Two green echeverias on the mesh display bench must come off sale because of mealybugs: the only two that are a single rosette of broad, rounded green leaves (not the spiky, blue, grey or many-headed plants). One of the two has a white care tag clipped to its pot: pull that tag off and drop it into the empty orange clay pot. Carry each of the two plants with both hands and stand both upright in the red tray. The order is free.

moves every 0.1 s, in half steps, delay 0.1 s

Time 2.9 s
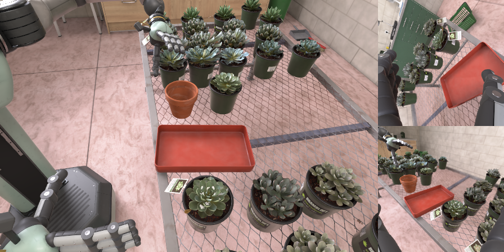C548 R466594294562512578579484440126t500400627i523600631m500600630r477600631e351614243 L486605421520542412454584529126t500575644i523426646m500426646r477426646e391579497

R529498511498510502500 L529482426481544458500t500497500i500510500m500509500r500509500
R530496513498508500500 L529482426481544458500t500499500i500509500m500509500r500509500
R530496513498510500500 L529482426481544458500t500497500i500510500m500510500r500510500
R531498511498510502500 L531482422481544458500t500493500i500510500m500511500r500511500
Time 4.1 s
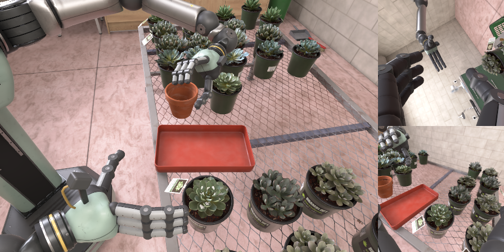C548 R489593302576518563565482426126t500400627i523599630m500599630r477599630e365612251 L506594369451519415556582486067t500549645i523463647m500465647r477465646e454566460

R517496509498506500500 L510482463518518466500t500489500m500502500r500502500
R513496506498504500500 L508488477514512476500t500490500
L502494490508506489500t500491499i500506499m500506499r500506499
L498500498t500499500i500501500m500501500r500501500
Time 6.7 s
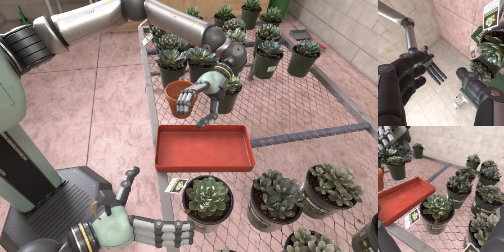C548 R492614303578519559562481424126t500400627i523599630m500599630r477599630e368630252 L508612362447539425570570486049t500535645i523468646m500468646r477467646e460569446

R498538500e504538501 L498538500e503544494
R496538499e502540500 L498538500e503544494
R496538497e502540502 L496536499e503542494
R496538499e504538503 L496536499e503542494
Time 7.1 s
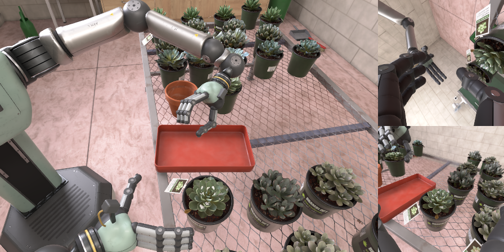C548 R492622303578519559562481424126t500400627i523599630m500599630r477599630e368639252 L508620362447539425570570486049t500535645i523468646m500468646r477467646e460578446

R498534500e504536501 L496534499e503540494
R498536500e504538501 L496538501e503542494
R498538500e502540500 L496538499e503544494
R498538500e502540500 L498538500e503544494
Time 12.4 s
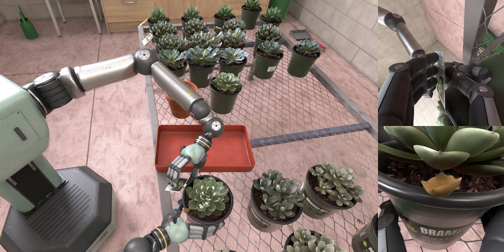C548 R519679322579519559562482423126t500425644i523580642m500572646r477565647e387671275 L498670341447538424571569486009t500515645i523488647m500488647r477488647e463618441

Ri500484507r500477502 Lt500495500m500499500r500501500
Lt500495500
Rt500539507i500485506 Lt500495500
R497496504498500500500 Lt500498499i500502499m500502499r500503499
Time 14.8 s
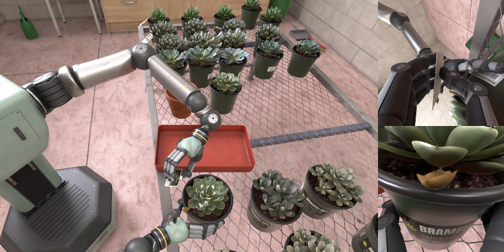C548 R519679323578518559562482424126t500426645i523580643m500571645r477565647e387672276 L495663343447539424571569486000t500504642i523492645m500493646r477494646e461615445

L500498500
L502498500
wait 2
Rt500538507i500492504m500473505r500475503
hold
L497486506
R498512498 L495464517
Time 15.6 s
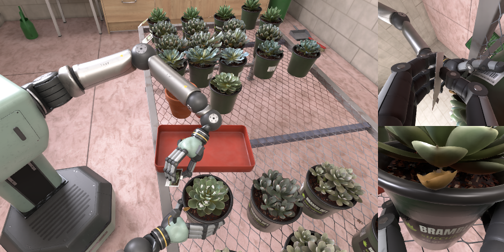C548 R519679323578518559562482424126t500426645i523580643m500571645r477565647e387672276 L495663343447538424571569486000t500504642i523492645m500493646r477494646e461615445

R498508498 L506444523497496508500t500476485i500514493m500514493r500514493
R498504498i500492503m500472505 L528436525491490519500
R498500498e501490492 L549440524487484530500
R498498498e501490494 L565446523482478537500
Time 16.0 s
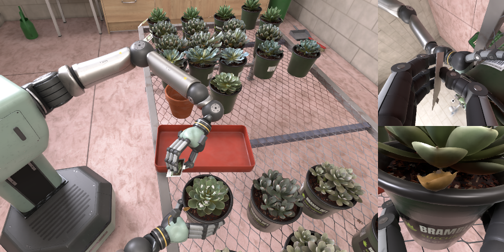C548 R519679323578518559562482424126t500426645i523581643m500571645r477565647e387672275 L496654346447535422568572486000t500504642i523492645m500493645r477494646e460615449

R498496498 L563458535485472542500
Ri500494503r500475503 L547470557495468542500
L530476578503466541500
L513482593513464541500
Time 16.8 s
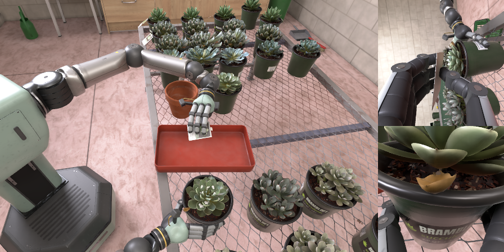C548 R519679322579519559562482423126t500425645i523580643m500571645r477565647e386671274 L514640374478512403518598508000t500504642i523492645m500493646r477494646e444630472

L487496601515462543500
L477500600515460543500e425514550
L472500597515460543500
L472500593513460543500
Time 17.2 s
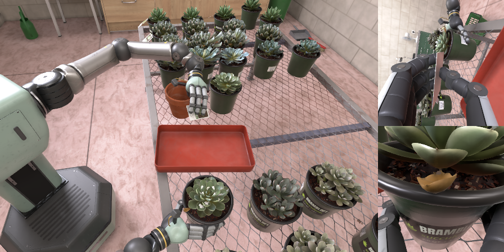C548 R519679322579519559562482423126t500426645i523580642m500571645r477565647e386671274 L513640400505522403476595520000t500504642i523492645m500493646r477494646e427631485

Ri500496502m500471505r500473503 L473502591513458543500
L473502587509460542500
L473502587507458542500
L474502583505456541500
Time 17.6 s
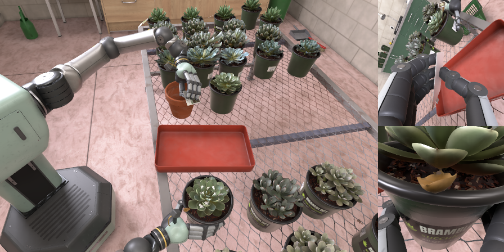C548 R519679322579519559562482423126t500426645i523581642m500571645r477565647e387671274 L508641421526535410441579514000t500504642i523492645m500493646r477494646e412634492

L475502579503454541500e460510510
L475502575499454540500t500477485i500515492m500515492e464508508
Ri500497502m500470505r500472503 L476502573500454538500e456480511
L475502575500452538500e449458512
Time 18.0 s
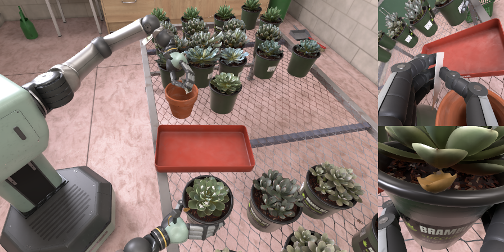C548 R519679322579519559561482423126t500426645i523581642m500571645r477565647e387671274 L503642439542548423418556490000t500504642i523492645m500493645r477494646e402636495

Re504496503 L476504569500456536500e458454507
L480512560499462532500e465460504
Ri500497501 L487526544500470524500
L492538525500484514500
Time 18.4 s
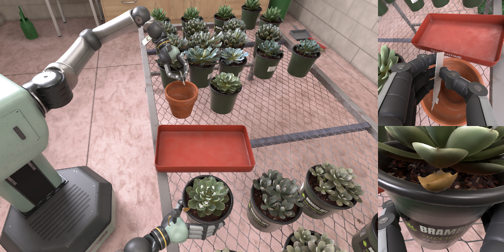C548 R519679322579519559562482423126t500426645i523582642m500571645r477565647e387671274 L498645455551561439414532461000t500504642i523492645m500493645r477494646e391627497

L494546509499492506500
L495542503
L496528499502500500500
L498512498
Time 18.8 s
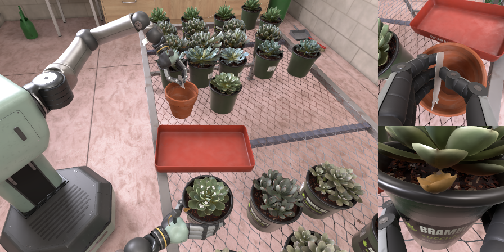C548 R519679322579519559562482423126t500426645i523581642m500571645r477565647e387671274 L498654459552564443416526453000t500504642i523492645m500493645r477494646e388629497

Lt500478486
Rt500537507i500499501r500471503
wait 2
Rt500528506i500498500m500477504r500478503 L496496501t500483490i500511495m500512494r500511495
Rt500509503i500499500m500492502r500493502 L493492503t500494497i500504498m500504498r500504498
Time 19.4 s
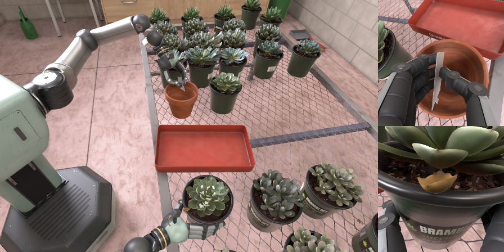C548 R519679322579519559562482423126t500426645i523582642m500571645r477565647e387671274 L498656458551564443415526454000t500504642i523492645m500493645r477494646e388629497

R496496499t500499500i500501500m500501500r500501500 L493482503t500501500i500499500m500499500r500499500
R492494497 L495472503i500501500m500501500r500500499
R489494494t500499500i500501499 L491462507i500500499m500500499r500500499
R487494492i500501499m500500501r500501500 L488452508i500501500m500501500r500501500e500474500
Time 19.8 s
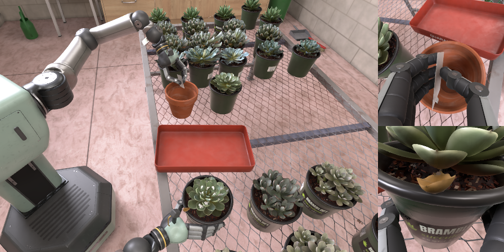C548 R519679322579519559562482423126t500424644i523584641m500574645r477567646e386671274 L497653459551564443415526453000t500506643i523490646m500491646r477492646e388628497

R485494491t500497499i500503498m500502501r500503501 L489450504t500501500i500498500m500498500r500499500e502472498
R486496489t500494496i500507495m500507498r500509499 L491454492498502500500e507472495
R488498490t500491494i500509493m500511495r500514495 L502468462498506502500t500506500i500494499m500495499r500494499e521484497
R487496492t500489493i500511492m500511493r500516492 L514486429497508504500t500513501i500491500m500492500r500491500e539496496
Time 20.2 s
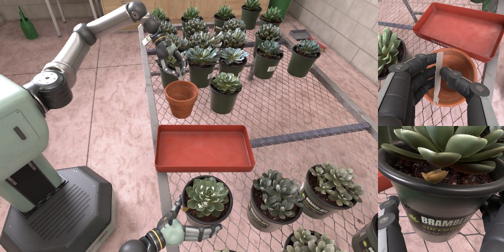C548 R516678320579519559562481423126t500421643i523588638m500578644r477573646e384672272 L495642459550564442415526454000t500507643i523489646m500489646r477491646e388622497

R489494494504502501500t500488492i500513492m500511492r500515490 L519496408495508505500t500515502i500488501m500488501r500488501
R491490494506504501500t500487491i500510494m500511492r500514491 L518498404495510505500t500516502i500487501m500487501r500487501
R490486496508504501500t500487489m500512492r500513491 L518500402497510506500t500515501i500487501m500487501r500487501
R490486496508504501500t500490491m500510494r500511493 L521500400497510506500t500514500i500487500m500488500r500488500
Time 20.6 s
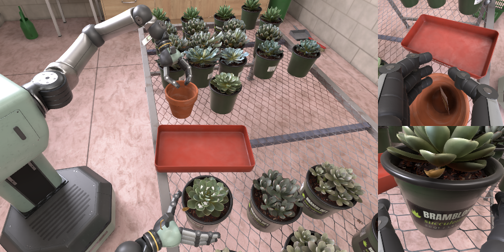C548 R514677319580518558560484422126t500408634i523602629m500592635r477591636e382674270 L499642439543564437411521460028t500523644i523475646m500477646r477477647e397623496

R490488498508504501500 L521500400497510506500t500514500i500488500m500488500r500488500
R490488498508504501500t500498498m500501499r500502499 L521500398497512506500t500513500i500488500m500488500r500488500
R490486496508504499500t500499499m500499500 L521500400497510506500t500513500i500488500m500488500r500488500
R490488496508504501500t500501501i500498501r500498501 L521500400497510508500t500513500i500488500m500488500r500488500
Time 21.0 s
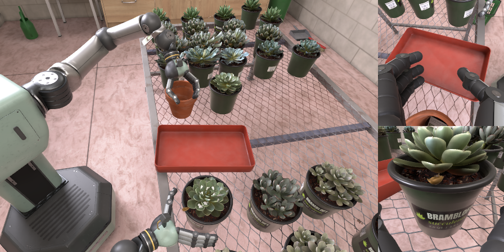C548 R512674318581515556558490419126t500401628i523602629m500599631r477599631e380677270 L504642416535565432407515467058t500538645i523461646m500463647r477463647e413623492

R490490496508504501500t500502502i500494504m500499501r500497502 L518500402497510506500t500513500i500488500m500488500r500488500
R490486496506504501500t500504504i500498502m500498502 L519500398497510506500t500513500i500488500m500488500r500488500
R490488496506504501500t500501501i500499501m500498501 L521500400497510506500t500513500i500488500m500488500r500488500
R490490498506502499500t500503503i500496502m500495502r500495502 L521502400497510506500t500513500i500489500m500488500r500488500
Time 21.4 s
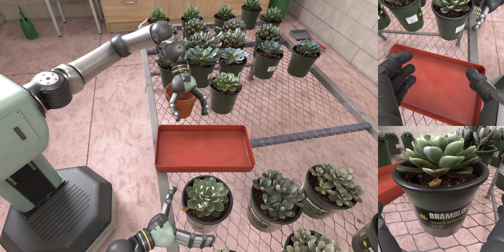C548 R511672317583514554555494417126t500403630i523599631m500596633r477597632e378679270 L509643394526565429404509474086t500552645i523446647m500448647r477448647e431626483

R490492496504502499500t500505504i500492504r500495502 L520500402497510506500t500513500i500489500m500488500r500489500
R488490496504502501500t500507505i500490506m500495503r500495503 L520498402497510506500t500512500i500489500m500489500r500489500
R488490496504502501500t500509507i500489507m500494504r500494504 L519500400499510506500t500511500i500489500m500489499r500489499
R489492494504502501500t500506504i500489507m500494505r500493505 L519500400499510506500t500509500i500489498m500489499r500489499e564500419
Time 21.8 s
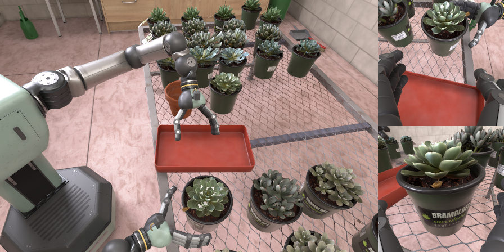C548 R509671317584512554554497416126t500406633i523592635m500592635r477592635e376681270 L513643375518565426402505481112t500565645i523434647m500435647r477436647e448629468

R491492494504502501500t500507505i500495504m500492506r500491506 L516500415497508504500t500510498i500489496m500489497r500489497e543492436
R492492497504502501500t500504503i500496503m500496503r500496503 L512498439498506502500t500513495i500489494m500490495r500489495e526486452
Ri500497502m500495503r500497502 L506496466498504502500t500512494i500491494m500492495r500491495e514486476
Rt500504503m500496503r500497503 Lt500509495i500495497e505498493
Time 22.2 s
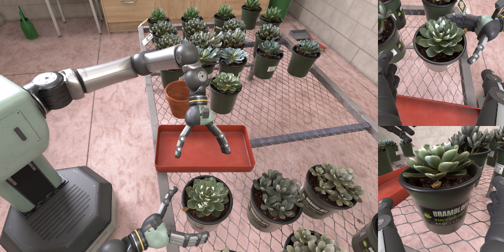C548 R507670316584511552553500415126t500414638i523583641m500584641r477584640e374683269 L517644355509564424401500488126t500579643i523419642m500420643r477421643e459628453

Rt500503502i500497501m500498501r500499501 Li500498499
Rt500514506i500491503m500493503r500493503
Rt500502501i500500501m500499500r500498501
Rt500508503i500498501m500495502r500494502
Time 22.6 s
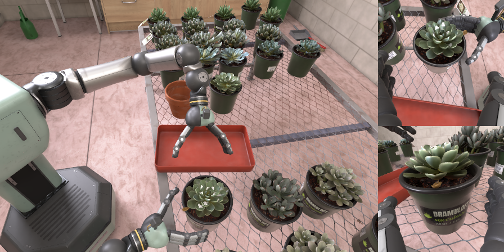C548 R508670316585511552553500415126t500421642i523577644m500579643r477579643e374683269 L517644355509564424401500488126t500585639i523415640m500416641r477416641e459628453

Rt500496499i500503499m500502500r500501500
R498498502
hold
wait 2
R500498500i500501500 L497520493
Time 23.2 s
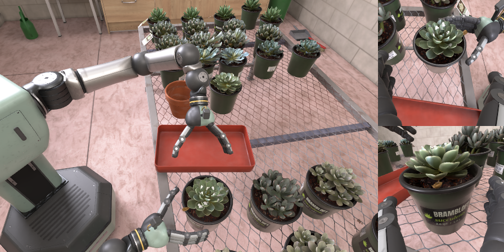C548 R508670316584511552553500415126t500418642i523579643m500580643r477580643e374683270 L517644355509564424401500488126t500586639i523415640m500416641r477416641e459628453

L500548486
L503574484
R500496500 L503584484
R500496500 L501584482
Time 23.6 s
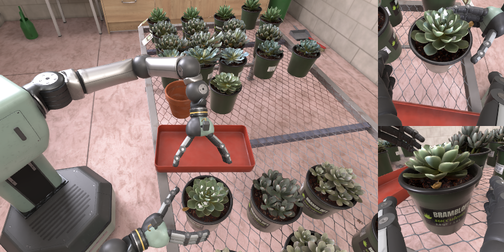C548 R508670316584511552553500415126t500418642i523580643m500580643r477580643e375683270 L518656352509564424401500488126t500586639i523415640m500416641r477416641e459631453

L500574476
R498498500 L502562464e509516483
L503544456e512512474
L503526456
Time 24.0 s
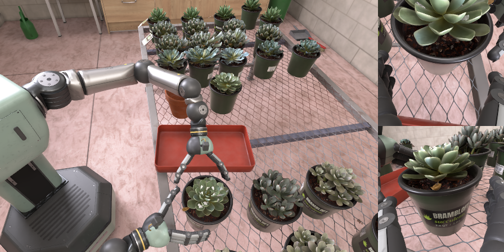C548 R508669316585511552553500415126t500418642i523580643m500580643r477580643e375683270 L519672345509564424401500488126t500586639i523415640m500416641r477416641e459637452

L503518460
L501508468
L500502476
L498498486
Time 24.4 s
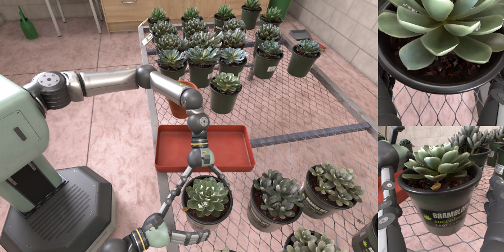C548 R508669316584511552553500415126t500418642i523580643m500580643r477580643e375683270 L520676337509564424401500488126t500586639i523415640m500416641r477416641e462639446

hold
hold
Rt500504502i500497502m500496502r500498501 Lt500499500i500503501m500502501r500502501
Rt500508503i500493503m500493503r500495503 Lt500496503i500506504m500506504r500505504
Rt500511503i500490503m500490503r500492503 Lt500493505i500509505m500509505r500509505
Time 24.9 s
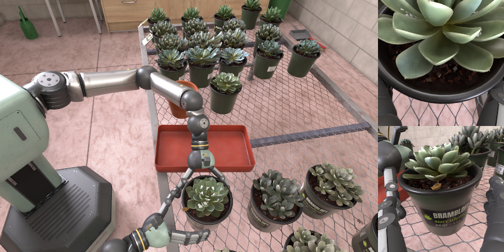C548 R508670316584511553553501415126t500418642i523579644m500579644r477579644e375683270 L520676336509564424401500488126t500584639i523417641m500417641r477417641e462640445

Rt500512503i500489502m500489502r500490503 Lt500491505i500511505m500511505r500511505
Rt500507502i500490501m500490501r500489502 Lt500489504i500499499m500511503r500512503
Ri500490500m500490500r500490501 L496498499t500490502i500496498m500510501r500511501
Rt500502500i500501500m500490500r500490500 Lm500510500r500510500
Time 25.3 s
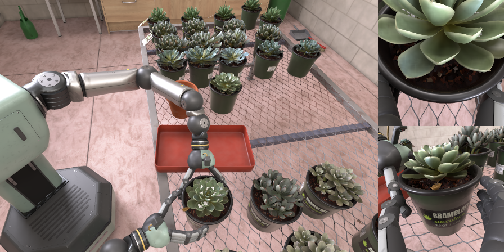C548 R508670316584511552553501415118t500429645i523567646m500565647r477567647e375683270 L520676336509564423401500488126t500574645i523422644m500430647r477430647e462640445

Rt500505499m500490499r500490499 Lm500510500r500509500
Rt500508499m500489499r500490499 Lt500497500m500499501r500510500
Rt500510500m500490500r500490500 Lt500494500m500498501r500505500
Rt500510500m500500501r500495500 Lt500491500r500504500
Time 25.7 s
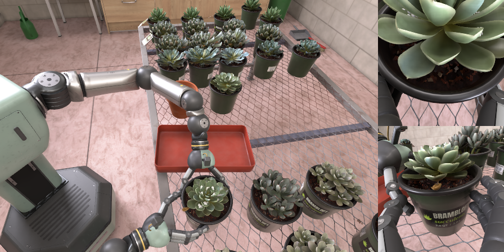C548 R508670316585511552553500415100t500435645i523569646m500553646r477554646e375683270 L520676336509564424401500488117t500568645i523419642m500433646r477442647e462640445

Rt500509500m500501500r500495500 Lt500491500r500503500
Rt500509500m500501500r500496500 Lr500503500
Rt500508500 Lt500496502i500506503m500506502r500504501
Rt500499500i500499500m500499500r500499500 Lt500485503i500513505m500513503r500510501
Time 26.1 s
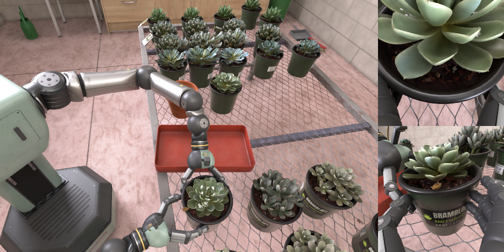C548 R508670316585511552553500415091t500445645i523569647m500554646r477548647e375683270 L520676336509564424401500488112t500562645i523418642m500432647r477445647e462640445

Rt500500501i500496501m500496501r500497500 Lt500474503i500517506m500517503r500515501
Rm500495501 Li500511504r500513500
Rt500503500i500495501m500495500r500496500 Lt500472500i500509504m500519502r500515500
Rt500503500 Li500510504
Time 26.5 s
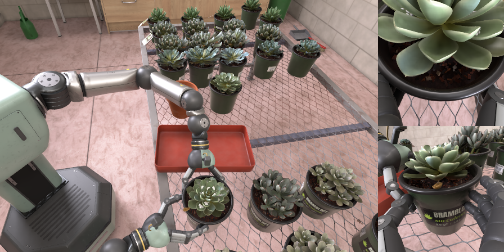C548 R508670316585511552553500415090t500445646i523568647m500552647r477547647e375683270 L520676337509564424401500488108t500560647i523425645m500434647r477448647e462640445

Rt500503500m500496500 Lm500520502r500515500
Rt500503500i500496501m500496500r500497500
R497498504i500495501
R499498508m500496500 L493498493
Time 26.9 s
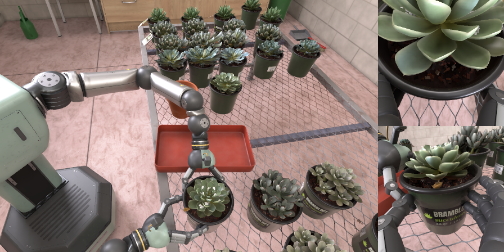C548 R508670316585511552552500415087t500446646i523567647m500551647r477545647e375683270 L520676336509564424401500488107t500559647i523425645m500434647r477448647e462640445

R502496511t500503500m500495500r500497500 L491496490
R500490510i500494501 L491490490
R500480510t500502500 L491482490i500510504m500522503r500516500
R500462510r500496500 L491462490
